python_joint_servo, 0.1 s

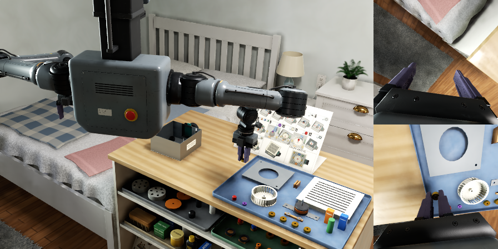R joints 82 101 -102 135 -75 -13 -34, 234 -437 124, 0 -1 -100, -41 -91 1, 17. L joints 102 83 -108 128 -84 -3 -46, 331 401 181, 1 0 -100, 0 -100 0, 94. Torso joints 489. Base. Camera -1273 -488 1004, 88 18 -44, 20 -98 2
right.servo_j([1.430, 1.756, -1.785, 2.353, -1.302, -0.230, -0.589])
right.gripper.move(0.017)
left.servo_j([1.782, 1.453, -1.885, 2.235, -1.469, -0.051, -0.798])
left.gripper.move(0.094)
torso.move(0.489)
base.move(0.000, 0.000, 0.000)

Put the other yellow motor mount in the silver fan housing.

right.servo_j([1.433, 1.572, -1.751, 2.348, -1.343, -0.216, -0.408])
right.gripper.move(0.000)
left.servo_j([1.782, 1.454, -1.885, 2.234, -1.469, -0.050, -0.800])
